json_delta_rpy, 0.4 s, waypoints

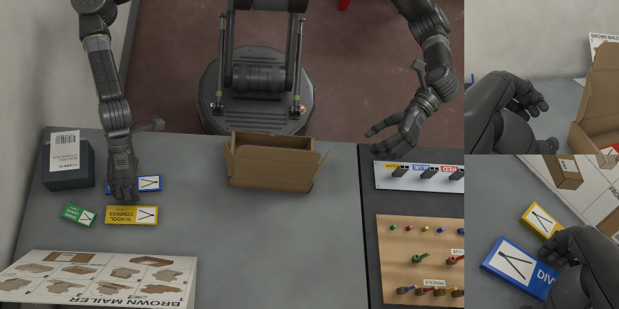R 640 -358 764, 0 0 -100, 99 13 0, 68, tips 15 5 124, 21 89 125, 4 88 125, -13 89 121, -27 91 109. L 552 247 919, 20 -77 -60, -93 4 -36, 35, tips 15 -22 125, 21 -72 125, 4 -72 125, -12 -72 122, -27 -75 109. Base. Camera 1062 -107 1920, -41 1 -91, -4 100 3

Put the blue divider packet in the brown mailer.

{"right": {"position": {"x": -0.3, "y": 0.3, "z": -0.6}, "rotation": {"roll": 0.0, "pitch": 0.2, "yaw": 0.5}, "grip": 0.41, "thumb": {"thumb_x": 0.1, "thumb_y": 15.2, "thumb_z": 0.1}, "index": {"index_x": 0.0, "index_y": -16.9, "index_z": 0.0}, "middle": {"middle_x": 0.6, "middle_y": -16.0, "middle_z": 0.2}, "ring": {"ring_x": 0.0, "ring_y": -16.5, "ring_z": 0.0}, "little": {"little_x": 0.2, "little_y": -16.3, "little_z": 0.5}}, "left": {"position": {"x": 0.2, "y": 0.1, "z": -0.2}, "rotation": {"roll": -0.1, "pitch": 0.2, "yaw": -0.1}, "thumb": {"thumb_x": 0.1, "thumb_y": 0.2, "thumb_z": 0.0}, "index": {"index_x": 0.0, "index_y": -0.1, "index_z": 0.0}, "middle": {"middle_x": 0.0, "middle_y": 0.6, "middle_z": -0.1}, "ring": {"ring_x": 0.0, "ring_y": 0.7, "ring_z": -0.1}, "little": {"little_x": 0.1, "little_y": -0.2, "little_z": 0.0}}, "base": {"forward": 0.0, "left": -0.1, "turn_left": 0.0}}
